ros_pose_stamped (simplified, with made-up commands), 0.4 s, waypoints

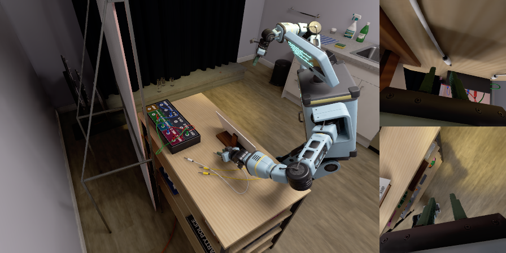R 443 -371 360, 25 0 -97, 1 -100 1, 33. L 552 279 45, 59 -56 -58, 69 73 0, 33. Base. Camera 492 1233 1086, 20 -72 -66, -96 -27 0
right_pose: {position: {x: 0.4428, y: -0.3705, z: 0.3600}, orientation: {x: 0.992, y: 0.005, z: 0.126, w: 0.002}}
right_gripper: {position: 0.0325}
left_pose: {position: {x: 0.5520, y: 0.2787, z: 0.0445}, orientation: {x: 0.327, y: 0.826, z: -0.171, w: 0.427}}
left_gripper: {position: 0.0325}
base: {forward: 0.0000, left: 0.0000, turn_left: 0.000}

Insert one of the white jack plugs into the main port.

right_pose: {position: {x: 0.4429, y: -0.3706, z: 0.3596}, orientation: {x: 0.992, y: 0.005, z: 0.126, w: 0.002}}
left_pose: {position: {x: 0.5520, y: 0.2781, z: 0.0394}, orientation: {x: 0.326, y: 0.825, z: -0.171, w: 0.428}}
base: {forward: 0.0001, left: -0.0001, turn_left: 0.000}
